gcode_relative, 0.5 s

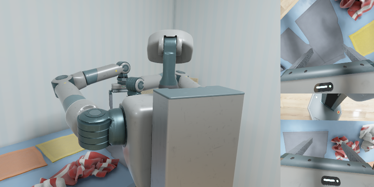R 325 61 148, -11 13 -99, -32 94 16, 128. L 581 37 205, 0 0 -100, 0 100 0, 128. Base. Camera -526 284 563, 93 -30 -22, -30 -95 1

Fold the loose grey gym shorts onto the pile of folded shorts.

T1 G91 G1 X-5.9 Y-2.0 Z-7.3 A-4.8 B-4.8 C1.7 S128.0
